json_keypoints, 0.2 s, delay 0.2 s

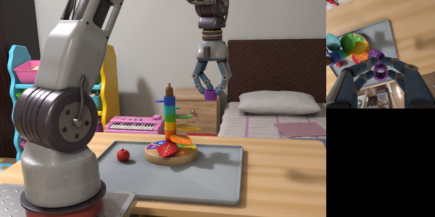R 781 -264 254, 2 -1 -100, -28 -96 0, 8, tips 18 -14 144, 18 11 143, -18 23 147, -18 -24 146. Base. Camera -424 -379 504, 94 21 -25, 21 -98 -3
{"arm": {"points": [779.0, -263.6, 374.0, 784.7, -250.7, 254.0, 777.0, -277.7, 254.0], "thumb": [18.4, -13.5, 143.5], "index": [18.4, 10.6, 142.9], "middle": [-18.4, 23.5, 146.5], "ring": [-18.4, -23.7, 146.3]}, "base": [0.0, 0.0, 0.000]}

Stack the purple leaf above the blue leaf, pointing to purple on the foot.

{"arm": {"points": [790.2, -232.4, 420.3, 788.1, -219.3, 300.2, 795.6, -246.3, 300.4], "thumb": [18.4, -13.7, 143.5], "index": [18.4, 9.6, 142.3], "middle": [-18.4, 9.3, 142.1], "ring": [-18.4, -9.7, 141.9]}}
